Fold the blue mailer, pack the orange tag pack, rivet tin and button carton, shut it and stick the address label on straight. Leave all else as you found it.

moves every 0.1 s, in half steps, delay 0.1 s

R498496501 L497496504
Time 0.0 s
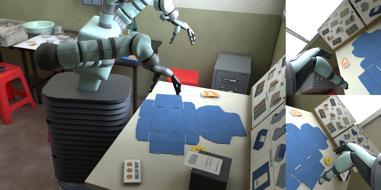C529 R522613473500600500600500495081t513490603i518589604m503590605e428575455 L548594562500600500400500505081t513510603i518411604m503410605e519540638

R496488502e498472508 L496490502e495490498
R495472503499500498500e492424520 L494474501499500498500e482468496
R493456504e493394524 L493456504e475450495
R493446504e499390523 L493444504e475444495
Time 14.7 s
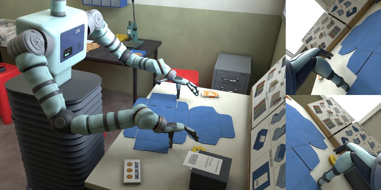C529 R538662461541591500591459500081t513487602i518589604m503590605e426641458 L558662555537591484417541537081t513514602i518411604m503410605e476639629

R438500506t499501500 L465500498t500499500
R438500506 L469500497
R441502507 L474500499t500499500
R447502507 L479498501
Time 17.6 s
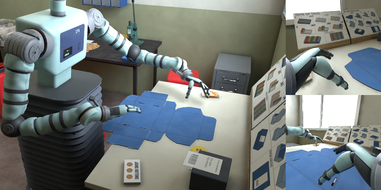C529 R486656505541557572589460481081t513489603i518589604m503590605e375651471 L572659547499568426405522522081t513510603i518411604m503410605e488632623

R488520513510498498500 L513512500469482507500
R496522506 L513512501470482505500
R499524503 L513512500470482505500
R500524500 L513512500469484507500
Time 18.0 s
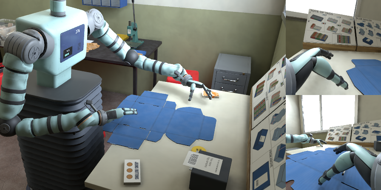C529 R484661507541553574589460480081t513489603i518589604m503590605e374650469 L575661547505551414402521506081t513510603i518411604m503410605e484637617

R500522500 L510512498472486506500
R499520498t499501500 L506510498480488503500
L502504499490492502500
R498500501500500500500t498500500
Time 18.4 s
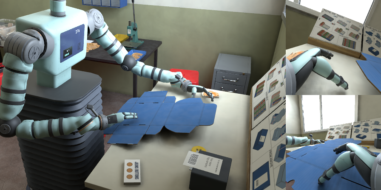C529 R485666507541553574589460480081t514490603i518589604m503590605e374650468 L578663546513534407402516493081t513510603i518411604m503410605e482640609

L498496501500500500500
hold
Rt498500500
hold
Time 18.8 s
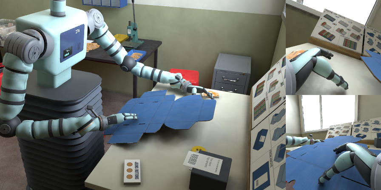C529 R485666507540553575590460480081t513490603i518589604m503590605e374650468 L578663546512534407402516493081t513510603i518411604m503410605e482640609

Rt498501499
R496496501
hold
R498496501t498499499
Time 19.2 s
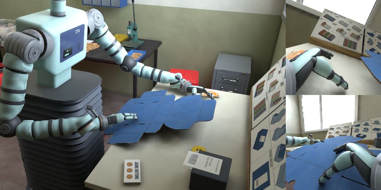C529 R484666507540553575590460480081t513490603i518589604m503590605e374650468 L578663546512534407402516493081t513510603i518411604m503410605e482640609

Rt497497498
Rt497496498
L497496499
L491496482500502500500
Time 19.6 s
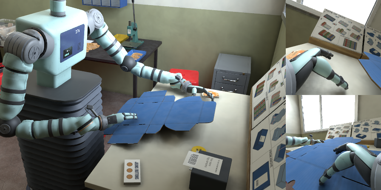C529 R484666507540553575590460480081t512488601i518589604m503590605e374650468 L578663546512534407402516493081t513510603i518411604m503410605e482640609

L485496459500506500500
Rt499499499 L480496441500508500500
L478496429500510500500
Rt500499499 L479498431500510500500
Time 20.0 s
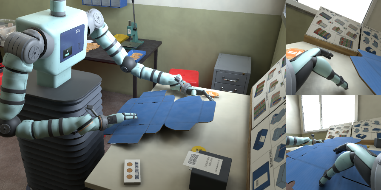C529 R484666507540553575590460480081t512487600i518589604m503590605e374650468 L574663534507534406401516499081t513510603i518411604m503410605e482640604

L479498437500508500500
L485496459500506500500
R498498501500500500500 L493492481499504498500
R498498501505504507500 L495490493501502497500
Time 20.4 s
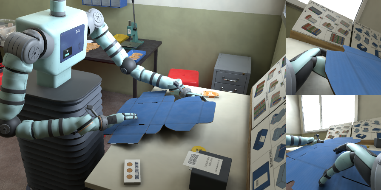C529 R484666507540553575590460480081t512486600i518589604m503590605e374650468 L571663525503534406401516503081t513510603i518411604m503410605e483640598

R496496501507510514500 L497492499501502497500
R496496501509514520500t500501502 L498492501
R498496501512516521500t501503503 L498490501499502498500
R500498500513518523500 L498490501501502497500
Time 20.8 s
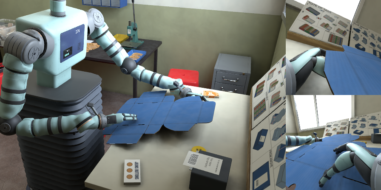C529 R484665507540553575592475468081t512488602i518589604m505590605e372652478 L571662524502535406402518505081t513510603i518411604m503410605e483639598

R501500502513518523500 L497490499501502497500
R501502504511516524500e506506540 L497492499501502497500
R501502504512516526500e509504524 L499492498501502497500
R503502503511516524500e511504519 L499492498501502497500
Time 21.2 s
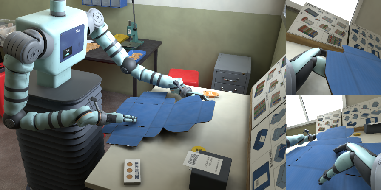C529 R485665508541553575589495455081t513489603i518589604m508591605e373653487 L571661524501535406402520506081t512510603i518411604m503410605e483639598

R503504503510514522500m495498501e512504515 L499490498
R501506502507508514500m493497501 L499490498502502499500t501501500
L499490498501504497500
R498506501m491497501 L499490498
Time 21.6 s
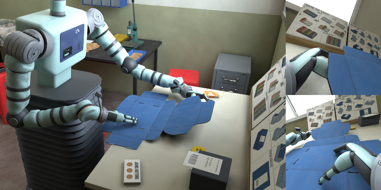C529 R485665508541552574586504449081t513489603i519589604m509591605e374654490 L571660524500536407403521508081t512510603i518411604m503410605e484638598

Rm491496501 L499490496501502497500
Rm490496501
Rm489496501 Lt501500500
Rm489495501 L498496501
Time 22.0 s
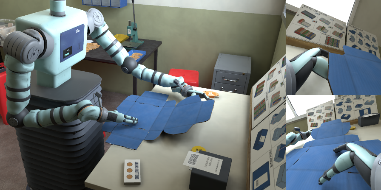C529 R485665508542552574586504449081t513489603i518589604m509591605e374654490 L571659523499536407403523510081t512511603i518411604m503410605e484638598

Rm489495501
Rm488495501 Lt501500500
Rm488494501 L492484495502506493500
L486468490505512483500
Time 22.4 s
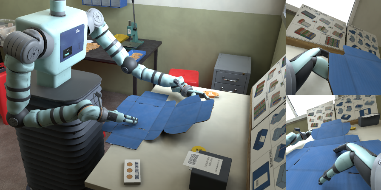C529 R485664508542552574586503449081t513489603i518589604m507591605e374654489 L570657523498536407405527513081t513511603i518411604m503410605e484638598

Rm487494501 L481460488506518476500
Rm487493502 L474454486507520472500
L471452485506522470500
Rm487492501 L468454488506522470500
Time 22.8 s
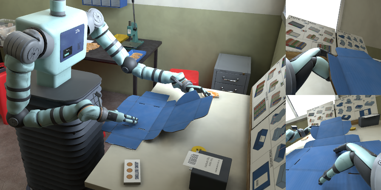C529 R485664508542552574586503449081t513489603i518589604m506591605e374654489 L565649521493541409414543527081t512510603i518411604m503410605e484638599

Rm486492501 L462454490507522472500
Rm486491501 L459456492509522471500
Rm486491501 L456458495509522471500
Rm486490501 L454462496509524473500
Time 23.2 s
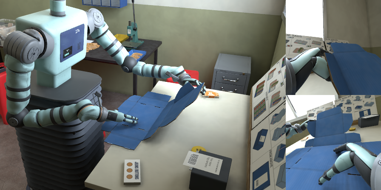C529 R486664508542552574586502449081t513489603i518589604m504591605e374654489 L555639520487550414434561545081t511510603i518411604m503410605e484639603

L454466496509524473500t503502499
L454470496507524474500
Rm487489501 L452474498507524474500t504501500
L451478501507526474500t505501500
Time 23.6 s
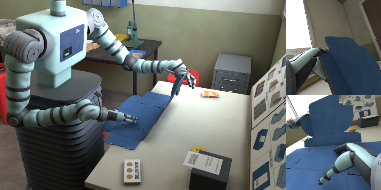C529 R486664508543552574586502449081t513489603i518589604m504591605e374654489 L545634520483558420458569559081t513512603i518411604m503410605e485638607

L451482501508526476500t505499500
Rm487488500 L451484501508526476500t503498500
L450488503508526476500t504498500
L446494505509526478500t503498501
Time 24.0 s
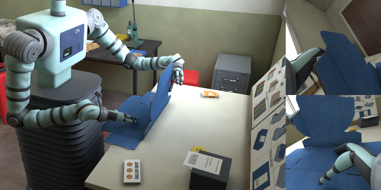C529 R486664508543552574586502449081t513489603i518589604m504590605e374654489 L535632521480565427481571568081t515510602i518411604m503410605e486637610

Rm487488501 L444498506511526477500t502497501
L444504506513526476500
L446512505515526477500t502498500
L449518506518526479500
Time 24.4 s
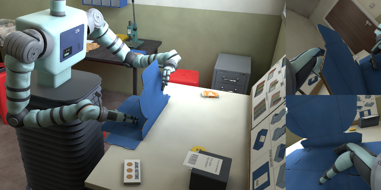C529 R486664508542552574586502449081t513489603i518589604m503591605e374654489 L523634523480576438508565576081t514506604i518411604m503410605e486636614

L455528506520522480500t502500499
L461540504523518481500
Rm488487501 L470546500528514483500
L482548496533508486500t503501500
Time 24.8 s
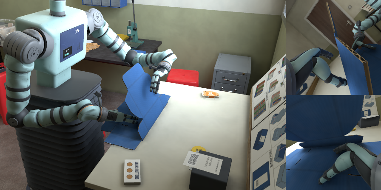C529 R486664508542552574586502449081t513489603i518589604m503591605e374654489 L515644525486590458530544585081t514505603i518411604m503410605e487634617

L491546493534504488500t502500500
L495542491532502488500t503501500
L493536494532500488500
Rm488486501 L493530494532500488500
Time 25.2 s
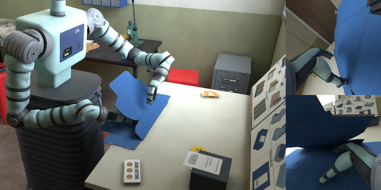C529 R486664508543552574586502449081t513489603i518589604m503590605e374654489 L514653524494598483534518592081t515505603i518411604m503410605e492630614

L494522496524500491500
L495516498513498495500t502501499
L497512499504498500500
L498508501t502501500
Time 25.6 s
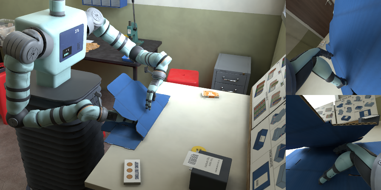C529 R486664508542552574586502450081t513489603i518589604m504590605e374654489 L513655524498600493534507594081t514505602i518411604m503410605e495627612

hold
Rm488486502 L499508503496500501500
hold
L496508501
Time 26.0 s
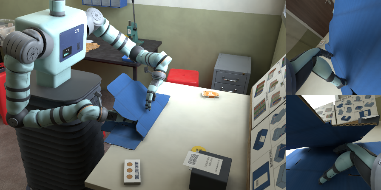C529 R485664508543552574586502449081t513489603i518589604m504590606e374654489 L513655524498600494534506594081t514505603i518411604m503410605e495627612

Rm488486501
L498510501
hold
Rm488486500
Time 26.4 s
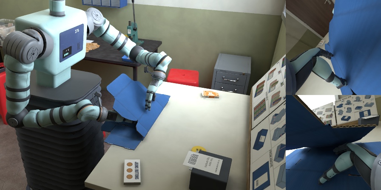C529 R485664508543552574586502449081t513489603i518589604m504590606e374654489 L513655524498600494534506594081t514505603i518411604m503410605e495627612

L499510503
L497510503496500501500
hold
L498510501
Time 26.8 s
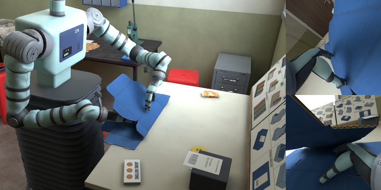C529 R486664508543552574586502449081t513489603i518589604m504590605e374654489 L513656524499600495534505594081t513505603i518411604m503410605e495627612

hold
L496512501
hold
Rm488486500
hold
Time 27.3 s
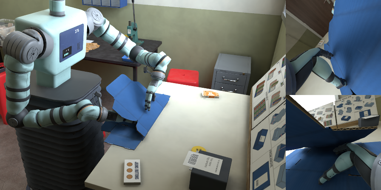C529 R486664508543552574586502449081t513489603i518589604m503590605e374654489 L513656524499600495534505594081t513505603i518411604m503410605e495627612

hold
L497512503
hold
hold
L498514501
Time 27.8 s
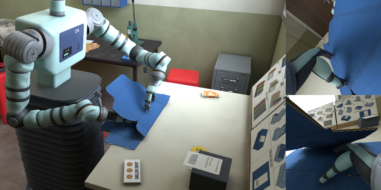C529 R486664508542552574586502450081t513489603i518589604m503590605e374654489 L512656524499600495535505594081t513505603i518411604m503410605e495627612

L496514501
hold
hold
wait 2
L496514501
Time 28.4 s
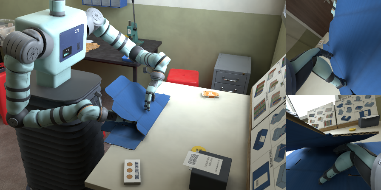C529 R486664508542552574586502450081t513489603i518589604m503590605e374654489 L512656524499600495535505594081t513505603i518411604m503410605e495628612

L496514501497498503500
Rm488485501
hold
hold
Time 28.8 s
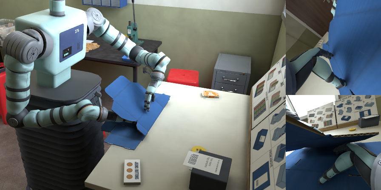C529 R486664508542552574586502450081t513489603i518589604m503590605e374654489 L512656524499600496534504594081t512506603i518411604m503410605e495627612

L497514503
hold
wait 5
Lt506501500
L501506502489500504500
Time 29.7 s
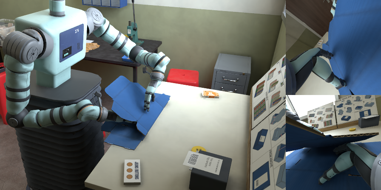C529 R486664508542552574586502450081t513489603i518589604m503590605e374654489 L512656524499600496534504594081t511505603i518411604m503410605e495627612

L508492504477500508500
L515476505467498514500
Rm488485501 L519462506462498514500
L523454504461500515500
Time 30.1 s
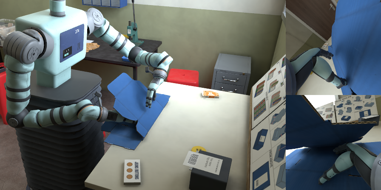C529 R486664508543552574586502449081t513489603i518589604m503589605e374654489 L515650525491596474533527590081t515506603i518411604m503410605e492630615

L528450500461500515500t502501500
L533454498464498513500
L533462498468498512500
L531470497474500510500
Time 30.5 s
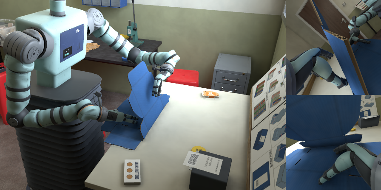C529 R486664508543552574586502449081t513489603i518589604m503589605e374654489 L521642524483587453530550581081t516506603i518411604m503410605e491631614

Rm489486501 L528480496481500507500t500500499
L527486499487498505500t498502501
L529490502489498504500t497504501
L529494504489498504500
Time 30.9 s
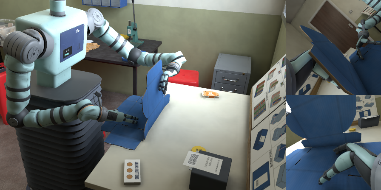C529 R486664508543552574586502449081t513489603i518589604m503589605e374654489 L529638524479579442527562574081t514510603i518411604m503410605e492631611

L528496507490496502500
L527498509494496500500
L526498514496496501500
L524498519496496501500
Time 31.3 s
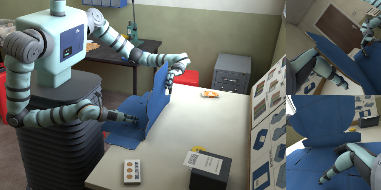C529 R486664508543552574586502449081t513489603i518589604m503589605e374654489 L535638526479575438524566572081t513510603i518411604m503410605e493630610

L520500525
Rm489487501 L523500539502498499500
L529502562506498498500
R492506503501500508500e502500493 L534504581508498497500
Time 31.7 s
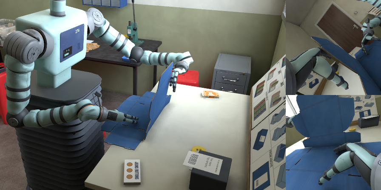C529 R486664508543552574586502449081t513489603i518589604m503589605e374654489 L540638535481576438523565573081t513510603i518411604m503410605e494627614

R491484503500498504500e500500477 L536504593508496499500
R488472502494494496500e495496468 L529504596512496498500
R482472502487492483500m496493500e483490466 L513510593517498494500
R476476505484490474500m506508499e472486464 L481514582523498492500
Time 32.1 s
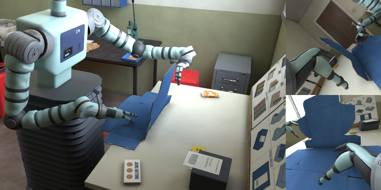C529 R484659508543554572588493452081t513489603i518589604m493577606e371653483 L547641557484582445523558579081t513510603i518411604m503410605e495623625

R475482503483488470500m509511499e470484460 L438518557529500491500
R474484503483488470500m509510499e473482455 L409524531535500491500
R473484501483490470500 L401526509537500491500
R474486503482488468500 L408524481533502492500e468510529
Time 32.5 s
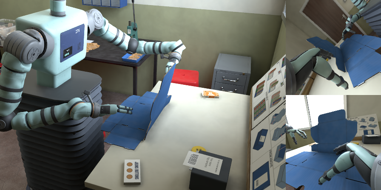C529 R478655509550554568587467462081t513489603i518589604m502588605e364649475 L530646566492594467525534591081t513510603i518411604m503410605e484624642

R474488503480488469500m501501500 L422522444528502494500
R474490505481488471500 L440518413524502495500
R476492509481488471500 L454514400518502496500
R478494510479488472500 L462512397515500494500
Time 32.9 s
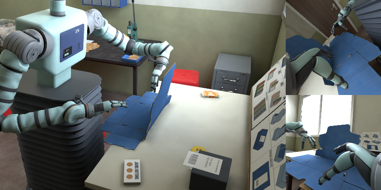C529 R473653510557552564577440479081t513489603i518589604m503589605e362643462 L516652547496599487527514595081t513510603i518411604m503410605e486627635

R479496512479488472500 L464510396515500494500e532514418
R480496514479488472500 L463516399514500497500e525516412
R483498517477488472500 L467528404509500497500e512518412
R484502519476488475500 L474542424508500497500
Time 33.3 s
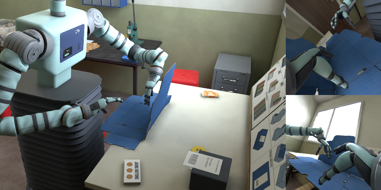C529 R469653513563550560564423498081t513489603i518589604m503589605e363639454 L509658526499600497527503596081t513510603i518411604m503410605e492630617

R484502521476488475500 L487552458
R482504521476488475500 L495550487
R482506521476488475500 L497538499497500499500
R484506521476488475500 L498524501
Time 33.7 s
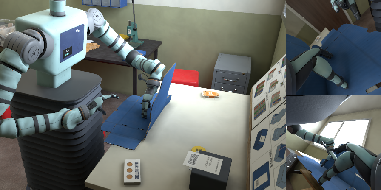C529 R465654518567548556546413518081t513489603i518589604m503589605e366638450 L508666523499600497527503596081t513511603i518411604m503411605e489634611

R485506516477490479500
R491506510484492485500 L501520502
R498502505 L501520502
hold
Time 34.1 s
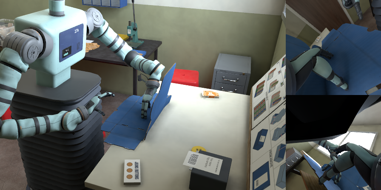C529 R463655520570547555537412529081t513489603i518589604m503589605e368637448 L508666523500600497527503596081t513512603i518411604m503411604e489634611

R501498502500500500500 Lt500497501m500499502
Lm501498502
R502498499
Lt500497501
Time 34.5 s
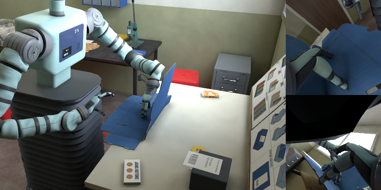C529 R463656520570547554537412529081t513489603i518589604m503589605e368637448 L508666523500600496527504596081t513512603i518411604m504411605e489634611

Lt500496501
R504498499
R506498498
Lm500498501
Lt500495502
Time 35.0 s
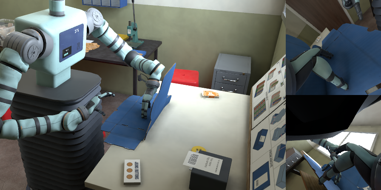C529 R464655520570547555537412529081t513489603i518589604m503589605e369637448 L508666523500600496527504596081t513512603i518411604m504411605e489634611

hold
hold
R510516503500502500500 Lm500497501
R521538505500504500500 Lt501495502
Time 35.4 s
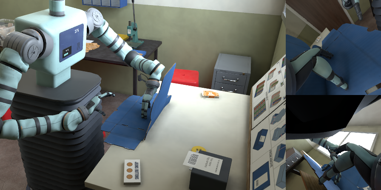C529 R465657520570547554537412528081t513489603i518589604m503589605e369638449 L508666523500600496527504596081t513511603i518411604m503411605e489634612

R539518496499504503500
R556482486496502506500 Lt501495502
R556454484490500514500
R548438486482498521500 Lm501498501
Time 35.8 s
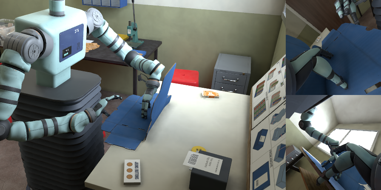C529 R474656518568553551543415531081t521482600i518589604m503589605e377640447 L508666523500600496527503596081t512510603i518411604m501409605e489634611

R549444488479494525500t491509504
R550460486477490525500t490512505
R548478486477484524500t489512504 Lm504501501
R546492485476480522500t487511502 Lt503496501
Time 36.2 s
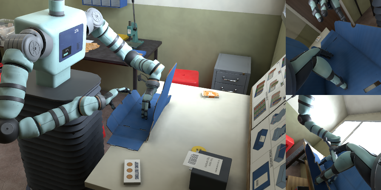C529 R484648515550574545556433549081t518491604i518589604m503589605e394631435 L508666523500600497527503596081t512510603i518411604m501408605e489634611

R538500486476478522500t487508501 Lm505502501
R530504489478478521500t488504500 Lm505502501
R526508490475478520500t489501499 Lt503496502m505503501
R523510492475476518500t490499499
